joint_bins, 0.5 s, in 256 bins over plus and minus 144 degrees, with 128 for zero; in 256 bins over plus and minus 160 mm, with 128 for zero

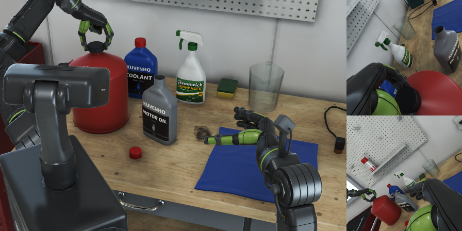R joints 60 29 -4 119 -79 80 -99, 346 -70 1282, -42 89 -18, 90 44 2, 96, tips 15 -12 123, 21 106 124, 4 106 125, -13 107 122, -28 104 102. L joints 31 104 -2 69 112 -91 -30, 335 617 1176, 0 0 -100, -98 20 0, 42, tips 15 -17 124, 24 -74 125, 6 -74 125, -10 -43 56, -22 -42 51. Torso joints 384. Camera -150 -725 1835, 42 73 -55, 87 -49 2

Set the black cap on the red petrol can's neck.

128 128 128 128 128 128 128 255 128 128 128 128 128 128 128 128 128 128 128 128 128 128 128 91 136 147 104 150 114 88 73 128 130 129 128 128 128 128 128 128 128 128 128 128 128 128 128
